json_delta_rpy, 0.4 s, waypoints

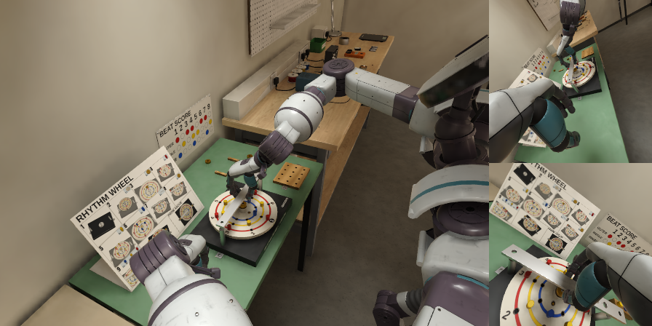R 676 -4 144, 0 -2 -100, 100 -1 0, 24, tips 22 36 153, 33 80 154, 9 81 154. L 598 388 214, 1 0 -100, -42 91 0, 42, tips 22 -27 153, 34 -89 154, 9 -89 154. Base. Camera 246 748 923, 39 -70 -60, -89 -46 -4

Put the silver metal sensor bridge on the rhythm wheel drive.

{"right": {"position": {"x": -0.1, "y": -0.4, "z": -2.3}, "rotation": {"roll": 0.0, "pitch": 0.3, "yaw": 0.2}, "grip": 0.08, "thumb": {"thumb_x": 2.8, "thumb_y": 28.5, "thumb_z": -10.3}, "index": {"index_x": -2.0, "index_y": -16.0, "index_z": -5.0}, "middle": {"middle_x": -0.9, "middle_y": -14.8, "middle_z": -5.9}}, "left": {"position": {"x": -0.7, "y": -0.4, "z": 0.6}, "rotation": {"roll": 0.1, "pitch": -0.2, "yaw": 0.0}, "thumb": {"thumb_x": 0.1, "thumb_y": 0.1, "thumb_z": 0.0}, "index": {"index_x": 0.0, "index_y": 0.1, "index_z": 0.0}, "middle": {"middle_x": 0.0, "middle_y": -0.6, "middle_z": 0.1}}, "base": {"forward": 0.2, "left": 0.2, "turn_left": 0.0}}
